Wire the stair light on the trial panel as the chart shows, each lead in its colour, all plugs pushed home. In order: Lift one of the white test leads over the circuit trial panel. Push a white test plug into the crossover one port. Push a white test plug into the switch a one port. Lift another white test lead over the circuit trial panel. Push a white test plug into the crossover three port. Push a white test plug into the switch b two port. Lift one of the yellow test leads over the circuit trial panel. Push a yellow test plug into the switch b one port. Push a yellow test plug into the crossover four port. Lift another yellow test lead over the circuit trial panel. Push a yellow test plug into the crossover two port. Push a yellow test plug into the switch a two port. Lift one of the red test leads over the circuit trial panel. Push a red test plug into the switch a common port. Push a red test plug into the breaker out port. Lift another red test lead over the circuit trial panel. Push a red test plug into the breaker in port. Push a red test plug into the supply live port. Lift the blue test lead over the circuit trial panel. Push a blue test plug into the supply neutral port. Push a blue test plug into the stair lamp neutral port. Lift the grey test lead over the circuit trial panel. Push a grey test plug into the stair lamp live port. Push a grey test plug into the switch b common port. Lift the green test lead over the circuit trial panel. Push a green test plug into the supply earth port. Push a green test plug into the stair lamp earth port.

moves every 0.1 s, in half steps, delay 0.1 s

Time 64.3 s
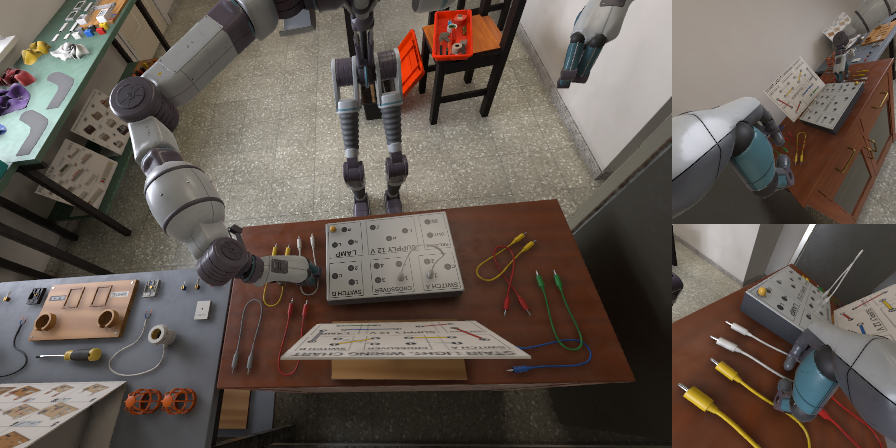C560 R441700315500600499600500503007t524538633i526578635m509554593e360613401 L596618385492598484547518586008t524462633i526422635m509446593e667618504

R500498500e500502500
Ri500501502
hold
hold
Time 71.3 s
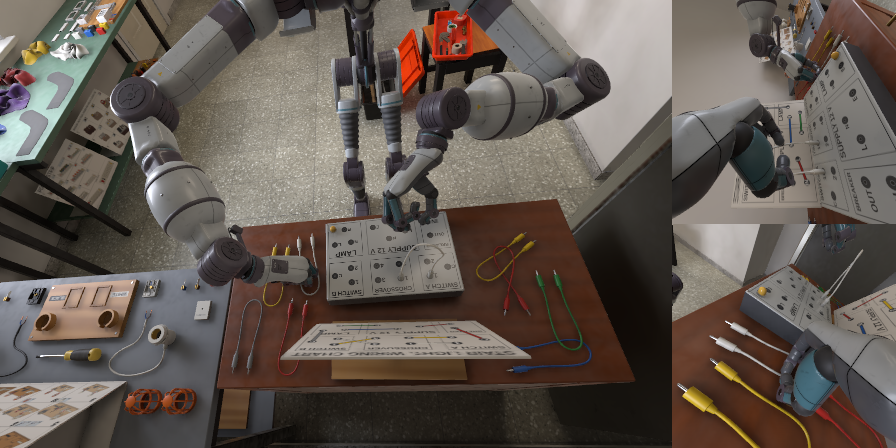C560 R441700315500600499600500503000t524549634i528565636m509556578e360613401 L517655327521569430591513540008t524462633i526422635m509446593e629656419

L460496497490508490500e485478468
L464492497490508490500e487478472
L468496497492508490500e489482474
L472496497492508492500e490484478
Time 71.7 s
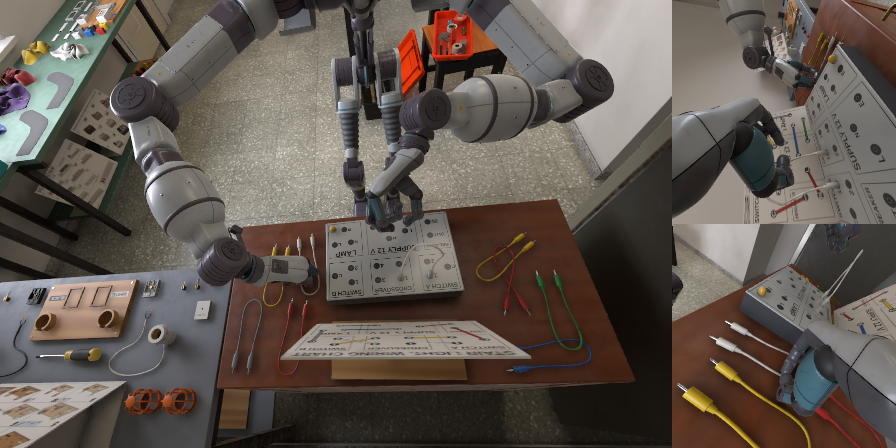C560 R441700315500600499600500503000t524549634i528565636m509556578e360613401 L509654326522561424594508534008t524462633i526422635m509446593e625651412

L478496498494506494500e492484482
L482496500494504494500e494486484
L484498500494504496500e494488488
L488500500496504496500
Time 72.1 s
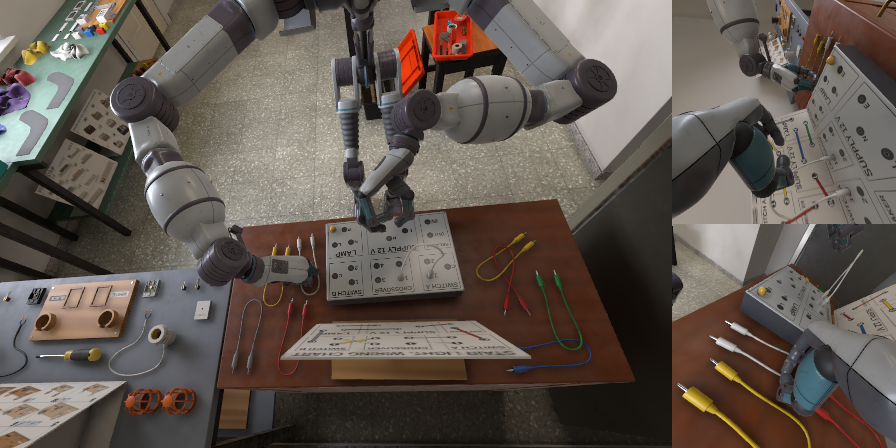C560 R441700315500600499600500503000t524549634i528565636m509556578e360613401 L504653326522556420595505530008t524462633i526422635m509446593e623648407

L494498498
hold
L498500500
hold
hold
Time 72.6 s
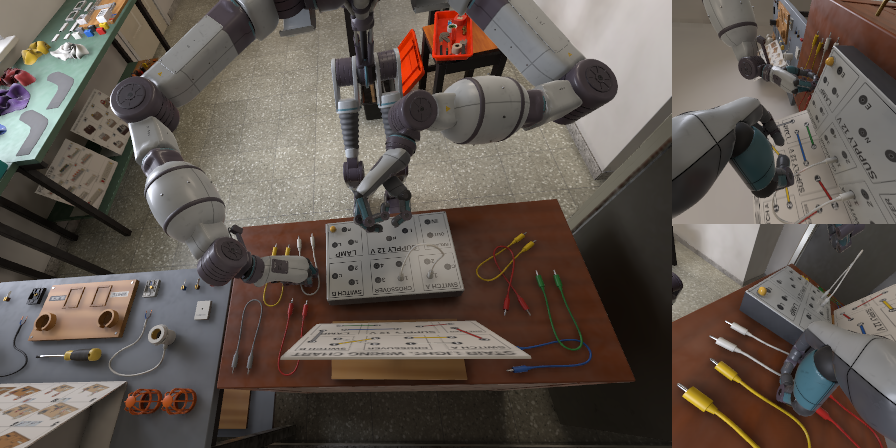C560 R441700315500600499600500503000t524549634i528565636m509556578e360613401 L503652325522555419596504529008t524462633i526422635m509446593e622647406

hold
R500494502 L500502500t500503500i499497500
R500484502 Lt501507500i499493500
R500470504 L498502500500500498500t501510500i499491500
R502458510 L496502500t500509499i499490499
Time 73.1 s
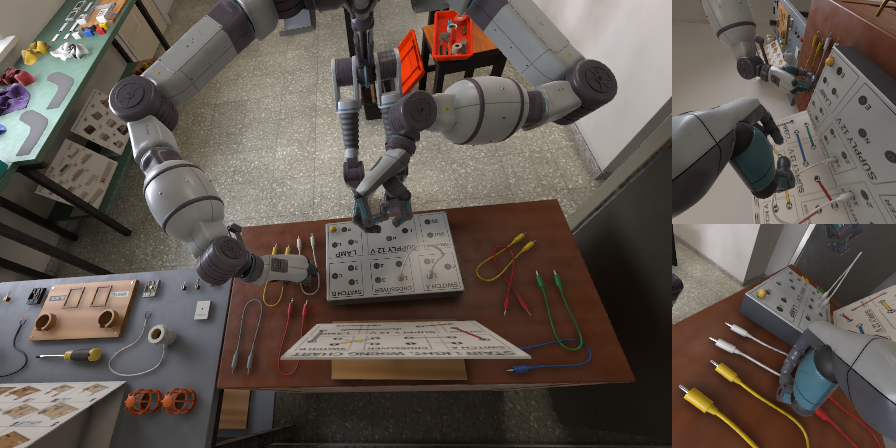C560 R441698315500600499600500503000t524549634i528565636m509556578e360613402 L503653325522555419596504529015t524467633i526417635m509446593e622647406

R504446516 L496502502500500498500t500507500i499493500
R504438520e482468516 L496502502
R505430526e480464518 L496500502500500498500
R507420532e475462523 L498502502
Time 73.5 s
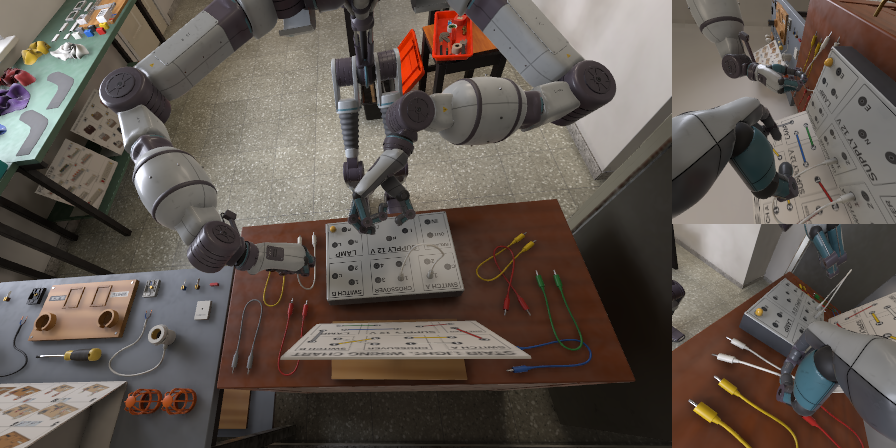C560 R441686318500600498600500503000t524549634i528565636m509556578e357608404 L502653325523555419596503529027t524475633i525408635m509446593e621647405

R509412540e473464527 L498504502502500498500
R509404544e473460529 L496502502
R511402550e473460531 L496500502500500498500
R515404554500502500500e475462531 L496502502500500498500
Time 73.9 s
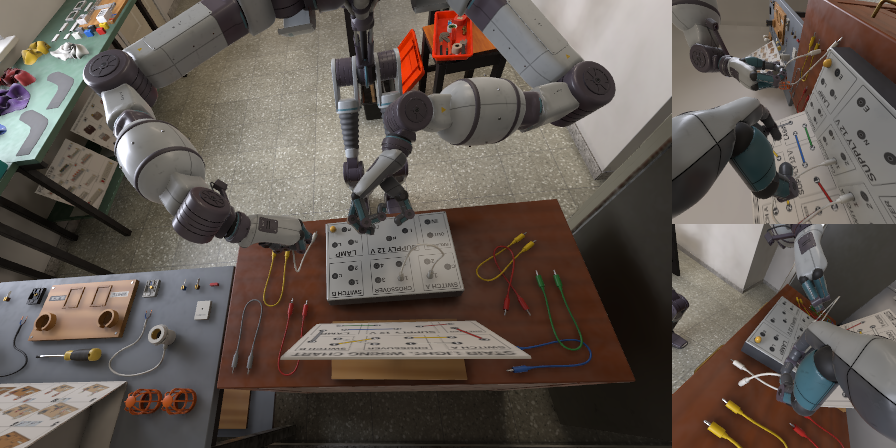C560 R443668327500600498600500503000t524549634i528565636m509556578e351600410 L502653326523555420596501529028t524475633i525408635m509446593e621647405

R519406554500504500500e477466532 L496502502500500498500
R521406552498506500500e479464532 L496500500500498498500
R523406547498508500500e485464524 L496502500
R527406539496510500500e488468520 L496504500500500498500
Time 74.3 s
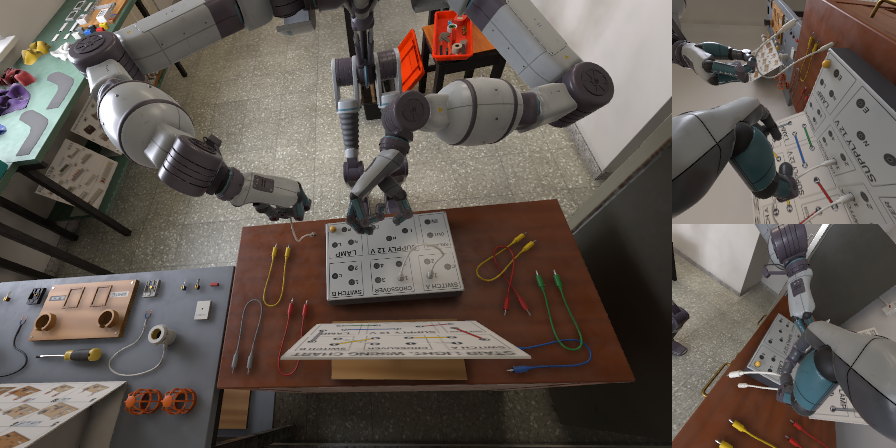C560 R447648338499600496600501500000t524549634i528565636m509556578e346592417 L501653326525555420596500529028t524475633i525408635m509446593e619647404

R529406531496514502500e494462514
R533404525494518502500 L498500500500500498500
R538400515492522502500 L496498500
R536406509490524502500 L496508502502500498500
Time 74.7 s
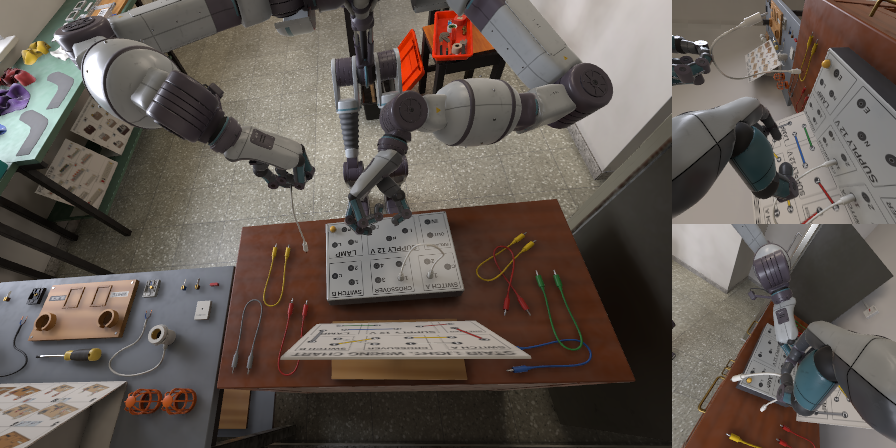C560 R454628344498600492599502488000t524549634i528565636m509556578e344584420 L500654326525554420596499529028t524475633i525408635m509446593e619647403

R534400495488528502500e512450494 L496502500e498500496
R530402483488530502500e516444490 L498504500500500498500e496498494
R527408473488532502500e518446488 L498504500500500496500
R519416464486532500500e520456486 L498504498
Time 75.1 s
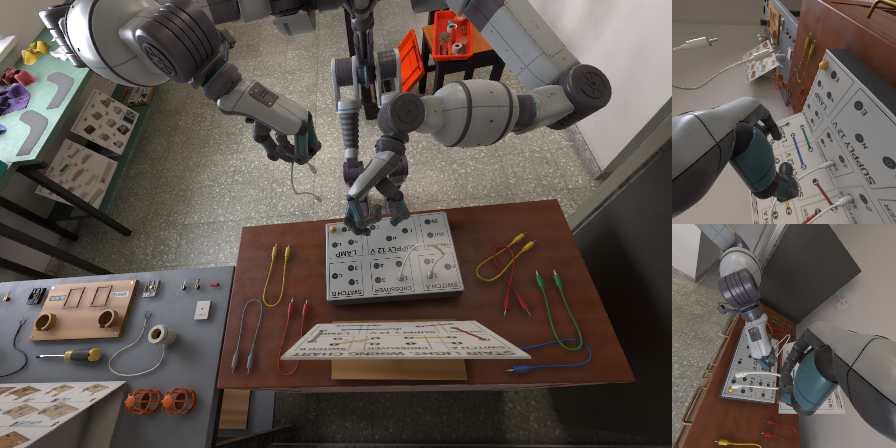C560 R460608342494599485595501468000t524549634i528565636m509556578e347575419 L500655326526554420596497529028t524475633i525408635m509446593e618647402

R511430456488532500500t503518490e520460486 L498504498
R505448450490532498500e522464484 L498508500
R505464446494530498500 L498506498
R511478444496526498500 L500502496
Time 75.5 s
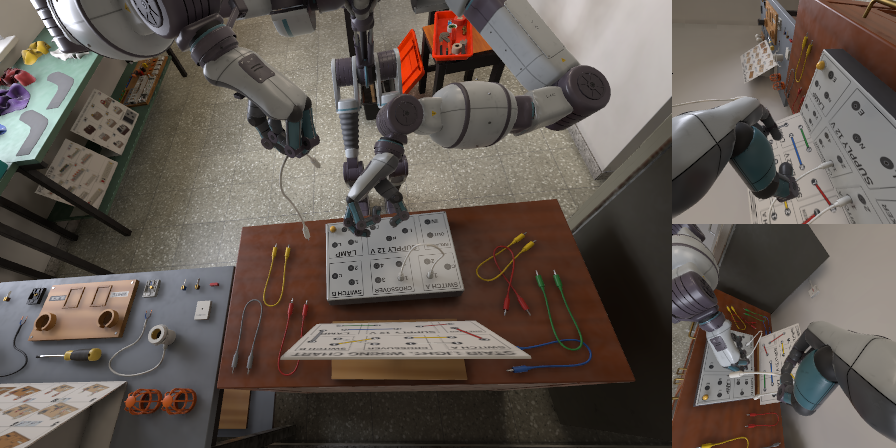C560 R462594332490598480585498447000t524549634i528565636m509556578e351566416 L499656326527554420596496529028t524475633i525408635m509446593e617647402

R517500446498522496500 L500508498
R523516449500518494500 L502504496
R529530453504512494500 L500504496
R539542459508508494500e533506461 L500504496
